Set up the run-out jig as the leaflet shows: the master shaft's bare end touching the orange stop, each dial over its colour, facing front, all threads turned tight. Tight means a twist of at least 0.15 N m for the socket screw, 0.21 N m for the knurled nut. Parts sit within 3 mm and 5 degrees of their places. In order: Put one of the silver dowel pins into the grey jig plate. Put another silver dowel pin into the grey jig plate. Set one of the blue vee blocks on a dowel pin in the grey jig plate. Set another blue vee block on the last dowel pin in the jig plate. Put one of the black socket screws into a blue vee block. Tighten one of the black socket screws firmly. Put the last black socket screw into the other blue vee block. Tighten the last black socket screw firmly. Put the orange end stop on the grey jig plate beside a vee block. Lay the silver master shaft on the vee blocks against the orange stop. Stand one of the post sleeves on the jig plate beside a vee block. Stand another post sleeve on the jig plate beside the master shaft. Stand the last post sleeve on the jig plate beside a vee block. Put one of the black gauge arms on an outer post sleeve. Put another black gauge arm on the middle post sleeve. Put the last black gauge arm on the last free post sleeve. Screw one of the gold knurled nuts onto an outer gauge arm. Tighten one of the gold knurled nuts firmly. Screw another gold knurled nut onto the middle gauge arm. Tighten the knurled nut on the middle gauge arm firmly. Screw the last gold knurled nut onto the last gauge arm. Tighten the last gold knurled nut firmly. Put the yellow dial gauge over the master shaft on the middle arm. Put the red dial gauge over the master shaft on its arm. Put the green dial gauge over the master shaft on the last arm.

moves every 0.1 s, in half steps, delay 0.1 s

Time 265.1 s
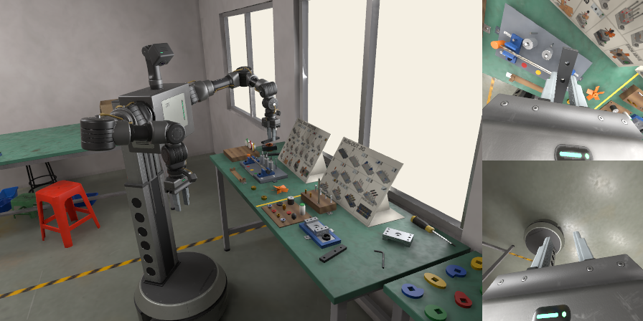C521 R436656526500600500452500412041e387571497 L535657716500600500564499423023e500568763

L460506572500528500500
L450514589500534500500
L450538589500534500500
L456562576500530502500
L469582552502520502500
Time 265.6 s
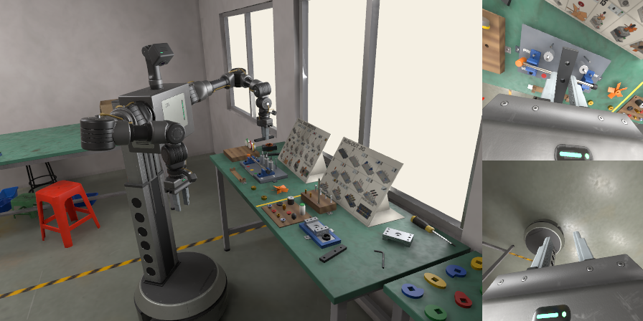C521 R436656527500600500452500412041e387571497 L525662734500600499542499409023e488574780

L485584529500510500500
L495570512500504500500e504524498
L498546504
L498520500
L498506500
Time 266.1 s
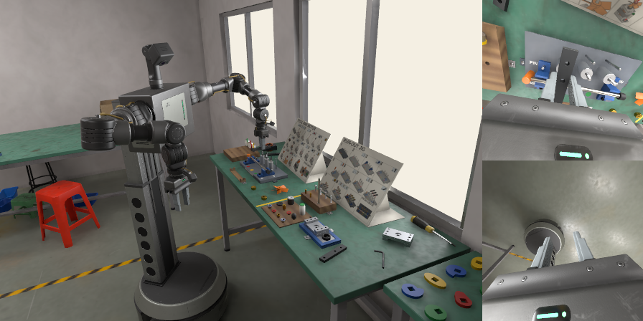C521 R436656527500600500452500412041e387570497 L522679740499600500536500407023e488580781

hold
hold
hold
L500506500
L500514498
L500520498e504518496
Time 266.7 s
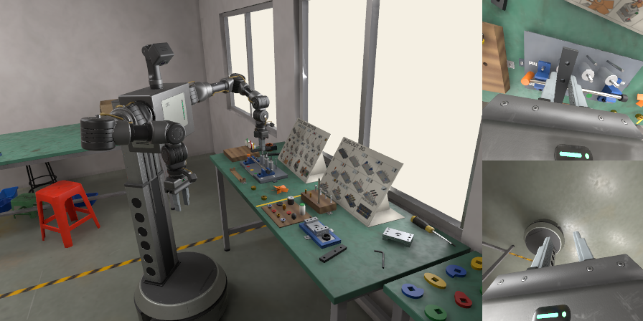C521 R436656527500600500452500412041e387570497 L522680740500600500536500407023e488581781

L500520500500502498500e498522500
L500522500
L500524500
L500526500
L500524500
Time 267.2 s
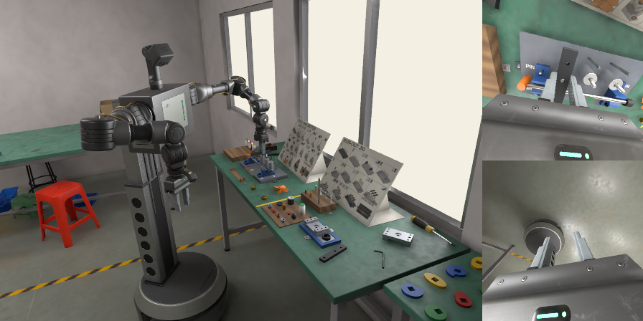C521 R436656527500600500452500412041e387571497 L522686740500600500535500406023e489585780

hold
L500504500
hold
hold
L500502500500500500510
L500502500500500500509
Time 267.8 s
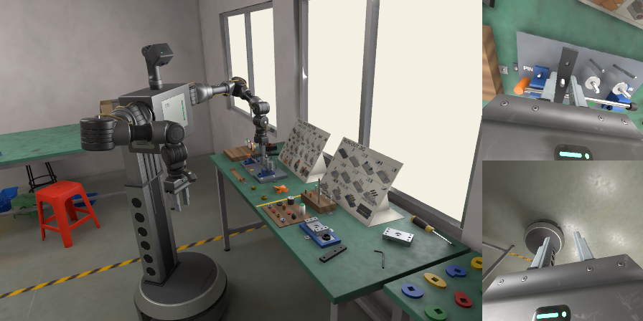C521 R436656526500600500452500412041e387571497 L522688740500600500535500406023e489586780

hold
hold
L500488500
L498466500
L504440510500502500503
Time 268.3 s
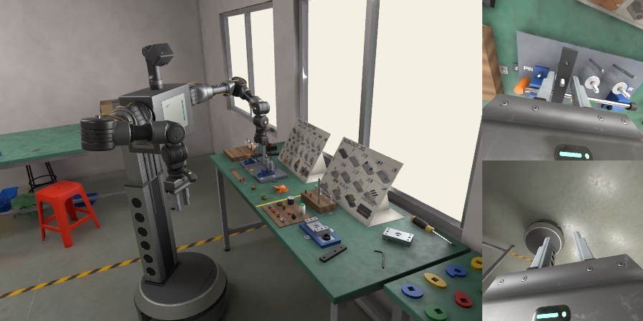C521 R436656527500600500452500412041e387571497 L522686740501600500535500406032e488585781

L511422525500504500500
L527432553500510500500
L540462580500516502500
L549490600500520502500e485494513
L553500607502522500500e492494506
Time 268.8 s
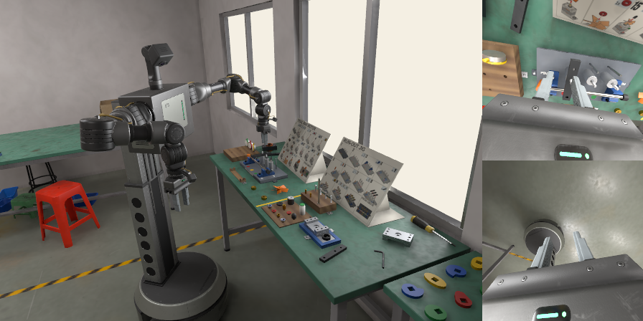C521 R436656526500600500452500412041e387571497 L529673755500600499525499403035e483580786

L551502608502522500500e500496500
L551502608502522500500e511500489
L551512602500520500500e521508485
L549534596500520498500e531520474
L540560578502516498500e534538466
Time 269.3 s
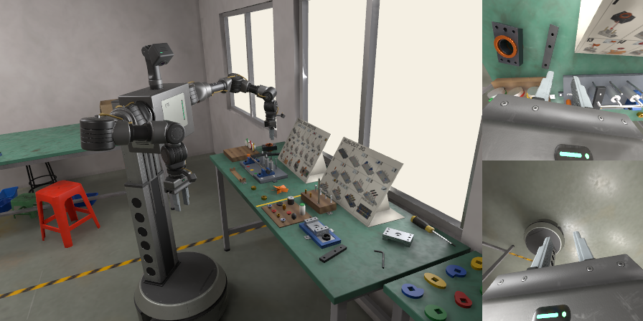C521 R436656526500600500452500412041e387571497 L542676780500600499507499400035e486581783

L527578553502510500500e534554462
L513578527502506500500e524552469
L504560510
L500536502
L500516498
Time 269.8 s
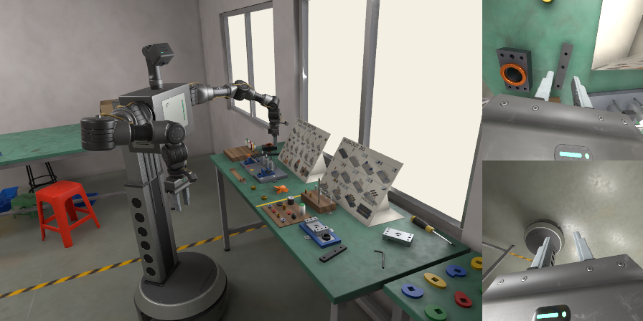C521 R436656527500600500452500412041e387571497 L545691788499600500502500400035e492592776

hold
hold
hold
L500522500
L498544500
L498560500500498500500
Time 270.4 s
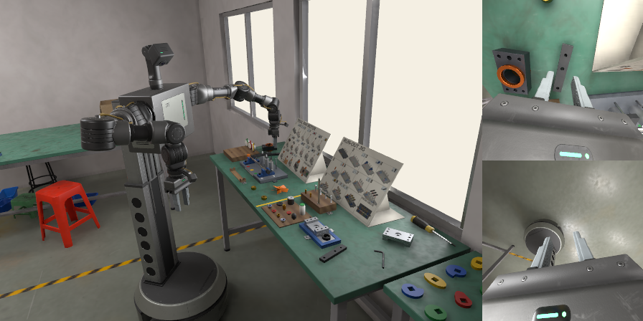C521 R436656526500600500452500412041e387571497 L546694788500600500502500400035e493595774

L500560500
L500550498
L500536500
L500518500
hold
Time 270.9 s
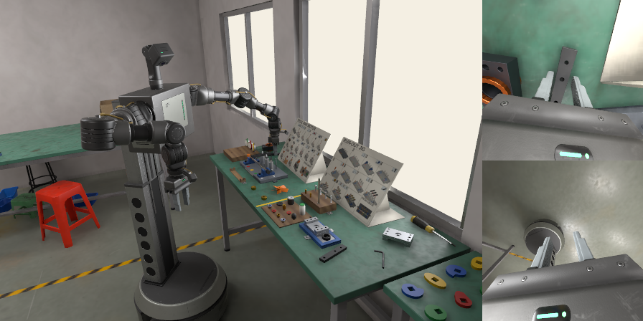C521 R436656527500600500452500412041e387571497 L545707788500600500503500400035e495603770

hold
L500498500500500500465
hold
hold
hold
hold
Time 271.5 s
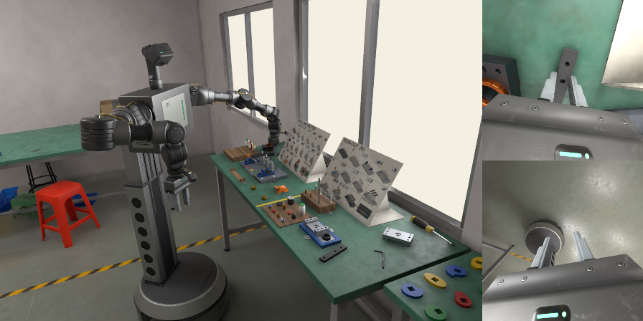C521 R436656527500600500452500412041e387571497 L545707788500600500503500400024e495603770

hold
L500496500
L500478500
L498452500
L498420496
L496398490
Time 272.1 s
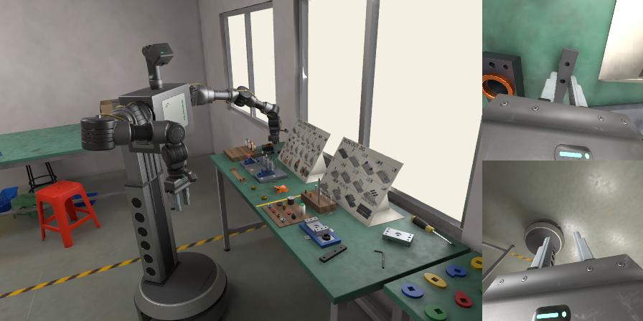C521 R436656527500600500452500412041e387571497 L545698788500600500503500400023e493596774

L491394470500496500500
L483404447500492500500
L476426421500488500500
L473450405500484502500e485470515
L471474393500484502500e498484502
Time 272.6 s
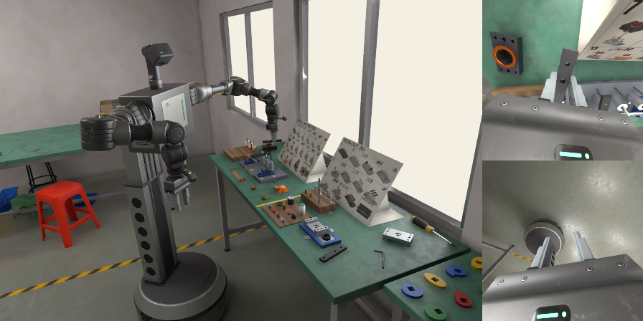C521 R436656527500600500452500412041e387571497 L541677773501600500510500401023e486583783

L468490387498482502500e506492494
L466498386498482502500e513500485
L466500386498482500500e519500481
L466500386500484500500e527498471
L468500387500484500500
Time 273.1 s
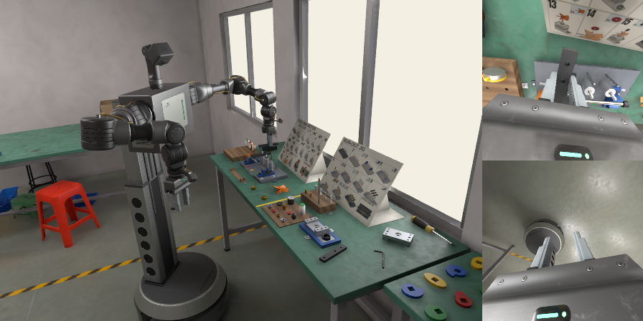C521 R436656527500600500452500412041e387570497 L533676745501600500525500403023e489582779

L471500395498484502500
L475500407498486502500
L481512439498490500500
L488520469500494500500
L496514490
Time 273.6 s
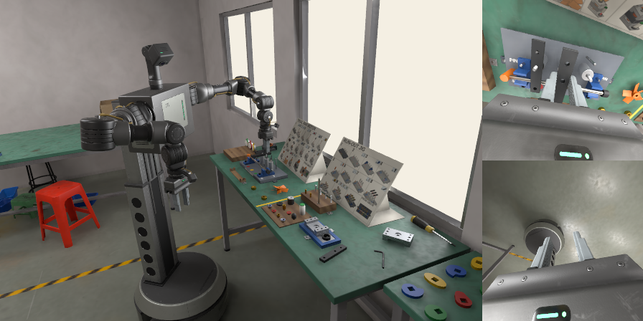C521 R436656526500600500452500412041e387571497 L527678726500600500535500406023e496584772

hold
L500500500
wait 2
L500508500
L500516502
L500520502
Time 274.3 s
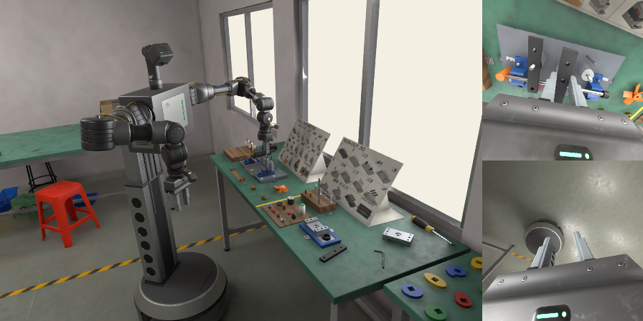C521 R436656526500600500452500412041e387571497 L527680725500600500536500407023e497585771

L500518500
L500522500
L500526500
L500526500
L498522500
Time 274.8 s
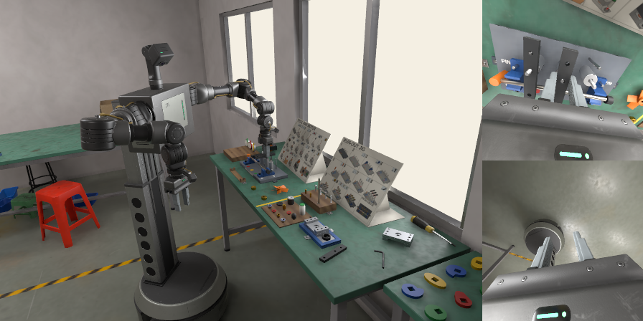C521 R436656526500600500452500412041e387571497 L527686726500600500535500407023e497588770

L500512500
L500504500
hold
hold
hold
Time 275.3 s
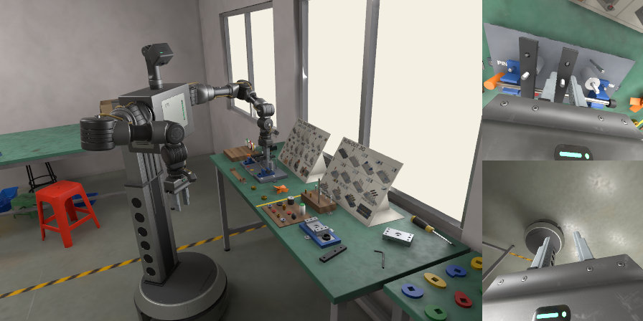C521 R436656526500600500452500412041e387571497 L527688726500600500535500407023e498589769

L500502500500500500510
L500502500500500500509
hold
hold
L500490500
L498470500
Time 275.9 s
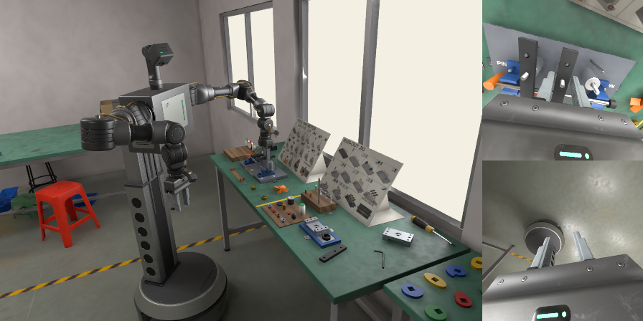C521 R436656527500600500452500412041e387571497 L527688726500600500535500406032e497589769

L500442500e496466508
L502416498500498500500
L505402490500494500503e498440500
L509400476500488500500e505426488
L518410457500478500500e518426465
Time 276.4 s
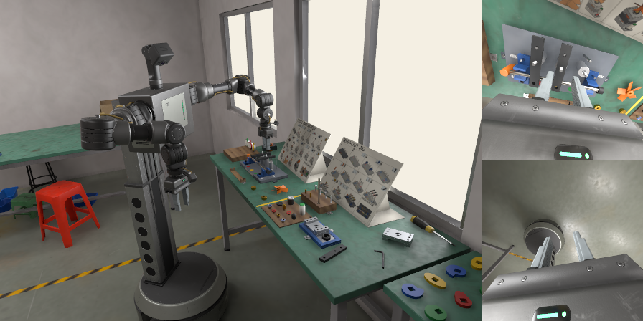C521 R436656527500600500452500412041e387571497 L528668724501600500539499408035e497577770

L529426436500466502500e531434442
L534454422500458502500e540454424
L540478414500454502500e542470418
L536494422500456500500
L531500434500464500500
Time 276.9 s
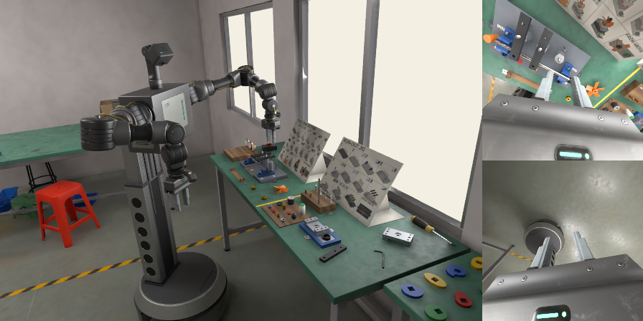C521 R436656526500600500452500412041e387571497 L536657705500600500568500427035e505566753

L520500453500474500500
L512500467500482500500
L507500482500490498500
hold
hold
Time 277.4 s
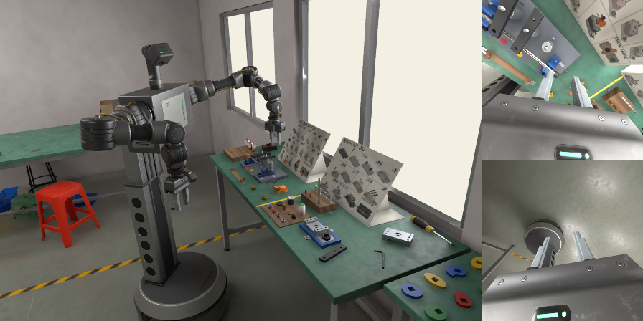C521 R436656526500600500452500412041e387571497 L540657697501600500578500438035e509567745

L500500500
hold
B500500499
B500500490
B500500475
R498500498 L500498498 B500500464
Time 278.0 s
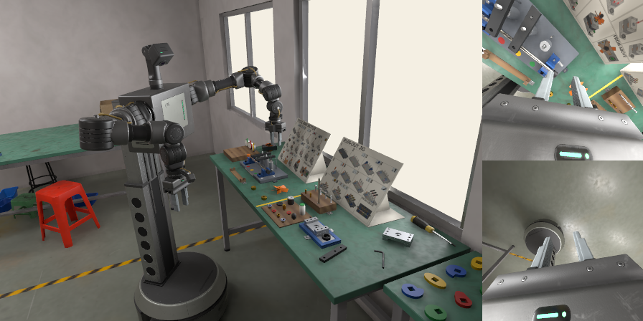C521 R432656525500600500450500414041e382571497 L541658693501600500576499435035e511567742

B500500468
B501500482
L500500504 B506500489
R504498506 B516500483
L506504502 B529499468
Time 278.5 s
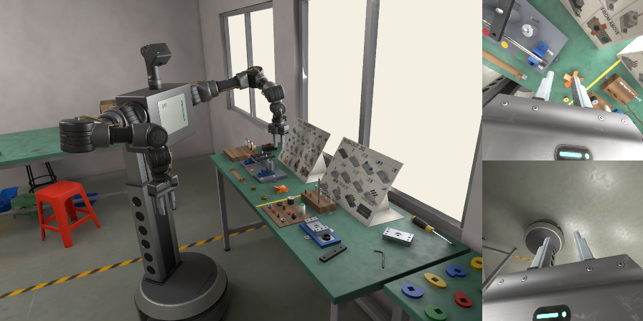C521 R423655521500600500443500418041e371571496 L545657679501600500571499429035e520567730

R506504496 L506504492500500502500 B540498455
B550498443
R499506490 L501502488 B557497435
B564496427
B567495422
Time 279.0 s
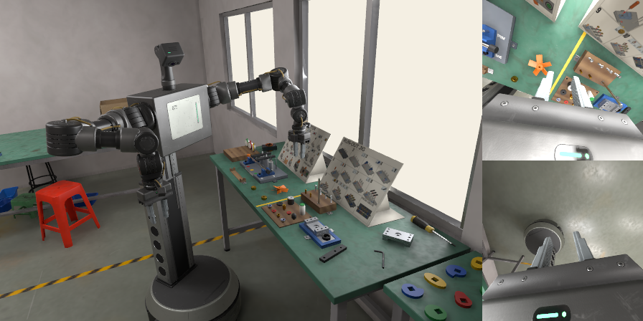C521 R416656502500600500427500432041e360571490 L569657630500600500554500416035e556567686

R498500500 B568495423
B567495424
R498502496 B563496430
B559496434
B550497443
